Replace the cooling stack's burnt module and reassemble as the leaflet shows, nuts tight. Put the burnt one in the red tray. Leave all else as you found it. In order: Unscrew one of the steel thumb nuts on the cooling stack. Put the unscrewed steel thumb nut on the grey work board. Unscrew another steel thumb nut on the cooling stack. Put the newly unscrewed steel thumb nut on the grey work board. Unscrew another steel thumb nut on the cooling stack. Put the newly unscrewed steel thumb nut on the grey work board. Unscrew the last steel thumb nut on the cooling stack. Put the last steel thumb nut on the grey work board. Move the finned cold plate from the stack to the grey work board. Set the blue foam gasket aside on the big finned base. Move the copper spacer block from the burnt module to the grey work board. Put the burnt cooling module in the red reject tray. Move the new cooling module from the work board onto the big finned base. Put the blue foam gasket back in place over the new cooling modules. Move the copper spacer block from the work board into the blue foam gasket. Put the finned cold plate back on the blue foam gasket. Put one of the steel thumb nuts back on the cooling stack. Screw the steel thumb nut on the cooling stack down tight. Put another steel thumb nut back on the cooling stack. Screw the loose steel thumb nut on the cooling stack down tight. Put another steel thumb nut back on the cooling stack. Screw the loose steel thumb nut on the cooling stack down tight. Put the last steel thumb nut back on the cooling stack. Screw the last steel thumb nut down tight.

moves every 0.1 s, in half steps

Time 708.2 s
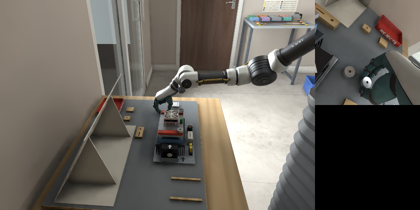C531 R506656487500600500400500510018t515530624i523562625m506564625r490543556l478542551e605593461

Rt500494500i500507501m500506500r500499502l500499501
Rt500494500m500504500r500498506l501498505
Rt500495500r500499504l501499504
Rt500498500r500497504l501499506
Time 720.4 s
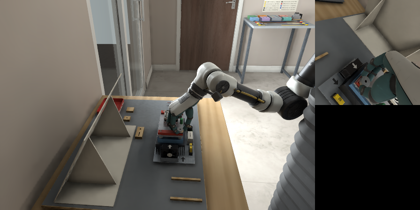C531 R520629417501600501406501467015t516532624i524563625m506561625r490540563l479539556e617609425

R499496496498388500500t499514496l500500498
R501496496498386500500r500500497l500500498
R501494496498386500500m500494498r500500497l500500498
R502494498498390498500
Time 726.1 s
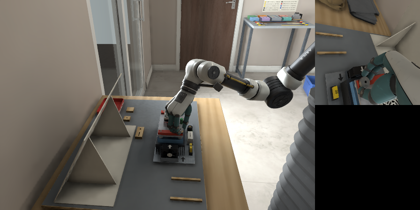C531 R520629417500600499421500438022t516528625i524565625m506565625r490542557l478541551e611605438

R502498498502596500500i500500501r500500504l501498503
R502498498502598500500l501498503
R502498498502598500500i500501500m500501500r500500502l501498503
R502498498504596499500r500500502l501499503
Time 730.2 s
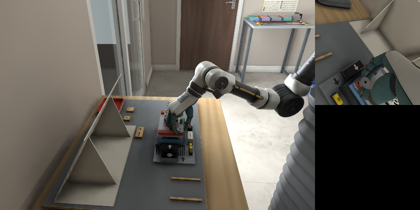C531 R520629417500600499403500476022t516528624i524566625m506564625r490541559l478541553e617609426

R502498498502596500500
R502498498504596499500m500501501r500500503
R502498498504598499500r500500502l500500502
R501496496502592500500r500500502
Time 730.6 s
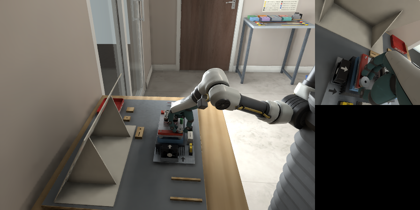C531 R520629417500600499410500543024t515527624i524566625m506566625r490541562l479539557e617608408

R501496496502558500500r500500502l500500502
R502496498502524500500r500500502
R502498500
Rr500499501
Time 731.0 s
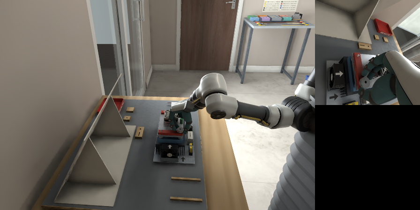C531 R520629417500600500424500565024t515527624i524566625m506566625r490541565l478539559e615606403

Rr500499501
hold
Rt500505500i499496500m500495500
R502498498500496500500
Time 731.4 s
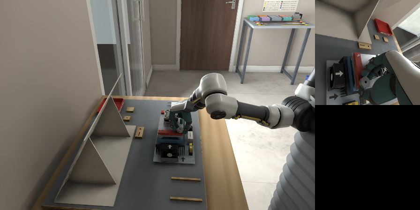C531 R520629417500600500424500565022t515528624i524566625m506565626r490540566l478539559e615606403

Rt500505500i500496500m500494500
R502496500500496500500t500501499i500501500m500499499
R502496498500472500500t500506498i500499499m500497498
R502498498500428500500t501512496i499496498m499494497r500500497l501500497
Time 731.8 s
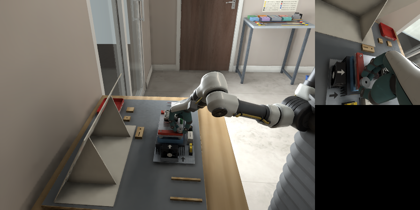C531 R520629417500600500418500558018t515530624i524563625m507563625r490540566l478539559e616607404

R502498500500398500500t501515496i499494498m499493497
R502496502500390500500r500500497
R500496500500388500500r500500497l501501498
R500496500498390500500t499513496l501501498
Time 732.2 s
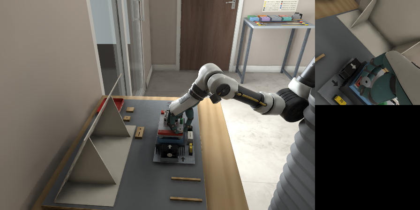C531 R520629417501600501403501476015t517532624i523562624m506562625r490540562l479540556e617609422

R500496498498388500500t498513496r500500497l500500498
R500496498498388500500r500500497l500500498
R500496498498384500500
R500496498498384500500t498513496r500501497l500501498
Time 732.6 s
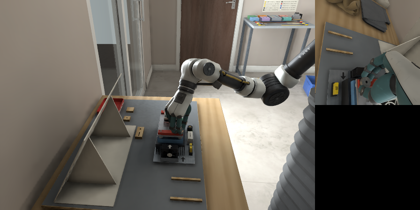C531 R520629417500600501451501413015t516532624i523562624m506562625r490540559l479540553e607603440

R500496498498402500500
R500494498498446498500
R499494496498480498500r500501499l500501499
hold
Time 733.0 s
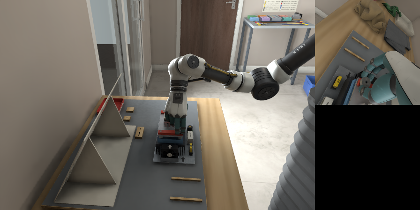C531 R520629417500600500484500401015t516531624i523561624m506562625r490541557l478541552e598597441

hold
R502496498t497513496r499501499
hold
hold
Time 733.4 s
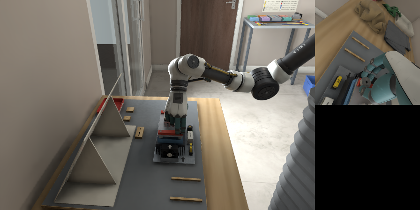C531 R520629417500600500484500401015t515531624i523561624m506562625r490542556l478542551e598597441

hold
R502496498500500500500
hold
hold
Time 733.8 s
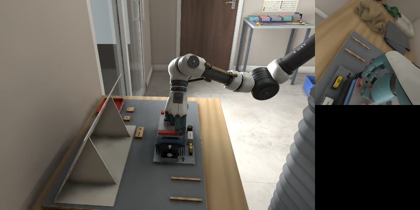C531 R520629417500600500484500401015t515531624i523561624m506562625r490542556l478542551e598597441

hold
R500496498500504500500t498511497i500497499m500495498
R497496496500512500500t499504499i500499500m500498500
R499496496502542500500t500499500i500501500m500501500
R499496496502576500500t500498500i500503500m500502500
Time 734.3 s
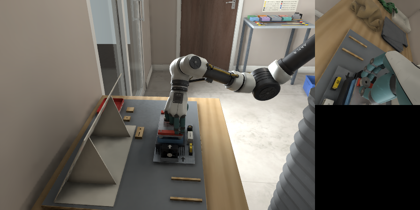C531 R520629417500600500472500404017t515530624i524562624m506563625r490542556l478542551e600599441

R502498498500594500500
R502498498500596502500
R502498498500598502500i500499500m500501500
R502496498500600500500
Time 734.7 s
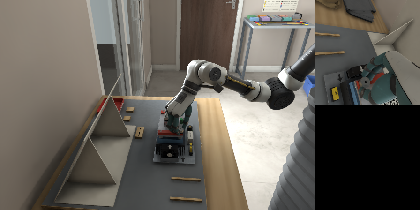C531 R520629417500600500423500436021t514528624i524564624m506564625r490542556l478542551e613607435

R502496498502600500500
R502498498502598500500
R502500498502598500500
R502498498502598500500
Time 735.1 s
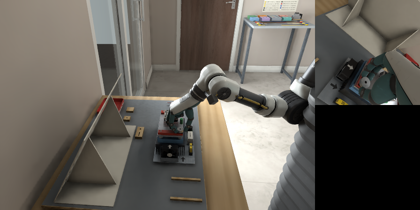C531 R520629417500600499400500501020t515528624i524563624m506565625r490542556l478542551e618609416

R502496498504598499500
R502498498504592499500
R502498498502558500500
R502496498502524500500
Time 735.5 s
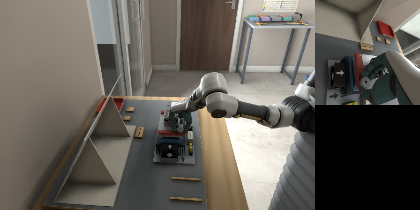C531 R520629417500600500421500562020t515529624i524563624m506565625r490542556l478542551e615606404

hold
hold
R502498498500498500500i500498501m501495500r500498510l501497508
R502498498500496500500
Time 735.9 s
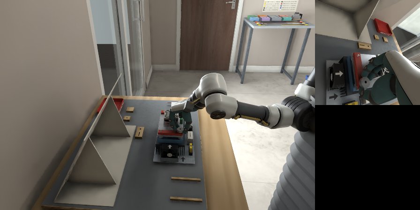C531 R520629417500600500424500565020t515528624i524563625m506564625r490542558l478541553e614606403

R502498498500494500500i500497501
R504498499500488500500t501504499i500500499m500499499l500500502
R504498499500452500500t501509498i499498499m499497498r500500499l500501499
R504498497500412500500t501515496i499495498m499495497r500500497l501500497
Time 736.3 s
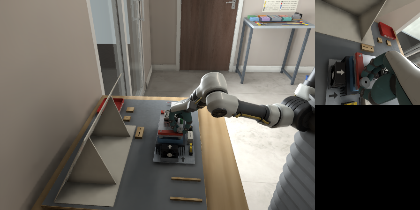C531 R520629417501600500415500553017t515530624i524562625m506562625r490540566l479539559e616607406

R502496500500390500500i499494498l501501497
R502496500498388500500i499493498m500494498r500500497
R500496498498390500500r500500497l501500498
R500496498498390500500t499512497l500500498
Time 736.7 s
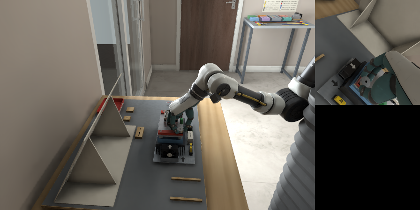C531 R520629417501600501403501477015t516532624i524562625m506561625r490540562l479540556e617609425

R502496498498386500500r500500497l500500498
R502496498498386500500
R502496498498386500500r500501497l500501498
R502496498498388498500
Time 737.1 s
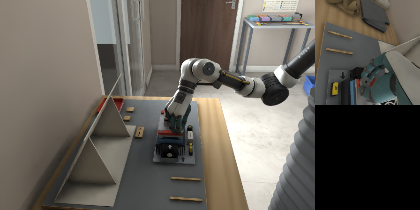C531 R520629417500600501450501413015t515531624i524561625m506561625r490540559l479540554e605602441

R502496498498422498500
R502496498498464500500i499495498r500501498l500501498
hold
R502496498
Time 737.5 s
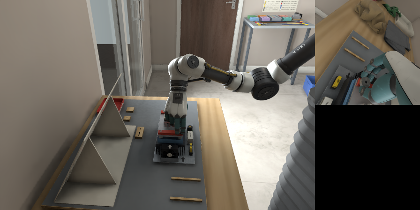C531 R520629417500600500484500401015t515531624i524561625m506561625r490541557l478541552e598597441

R502496498t499511497i499496499m500496499r500501499
R502496498500504500500t500505499i500498500m500498500r500501500
R502496498500508500500t500499500i500501500m500501500r500500501
R502498498500534500500t500497500i500503500m500503500r500499501l500500501
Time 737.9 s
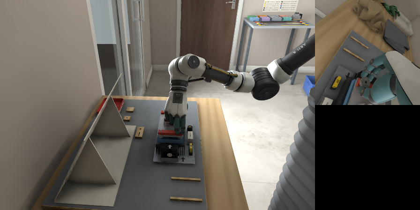C531 R520629417500600500481500402016t515530625i524562625m506561625r490542556l478541551e598597441

R502498498502570500500
R504496499500590500500
R504496497500596500500
R502496498500598500500
